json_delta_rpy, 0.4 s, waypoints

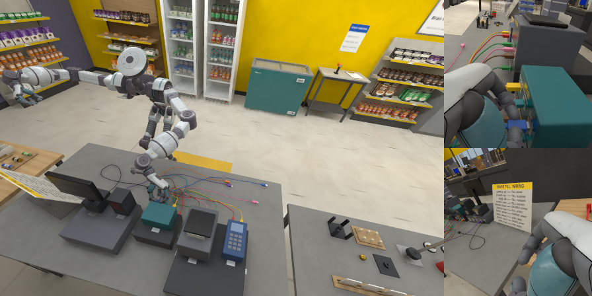R 562 -558 308, -21 73 -65, 96 27 0, 10, tips 24 36 133, 26 80 135, 9 54 92. L 1005 549 109, 63 10 -77, 13 -99 -3, 3, tips 22 -41 133, 27 -72 136, 9 -56 78. Base. Camera 1447 922 1013, -74 -8 -67, -19 98 9

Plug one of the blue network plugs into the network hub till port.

{"right": {"position": {"x": 1.4, "y": 1.0, "z": -1.0}, "rotation": {"roll": 0.0, "pitch": 0.1, "yaw": 0.0}, "thumb": {"thumb_x": 0.1, "thumb_y": 0.1, "thumb_z": 0.0}, "index": {"index_x": 0.3, "index_y": 0.7, "index_z": -0.3}, "middle": {"middle_x": 0.0, "middle_y": 0.0, "middle_z": 0.1}}, "left": {"position": {"x": 12.2, "y": 0.3, "z": -2.0}, "rotation": {"roll": 0.0, "pitch": 0.1, "yaw": 0.0}, "grip": 0.00, "thumb": {"thumb_x": 5.9, "thumb_y": -23.1, "thumb_z": -12.0}, "index": {"index_x": 5.4, "index_y": 22.8, "index_z": -14.8}, "middle": {"middle_x": 0.0, "middle_y": 0.0, "middle_z": -0.1}}, "base": {"forward": 0.0, "left": -0.2, "turn_left": 0.0}}
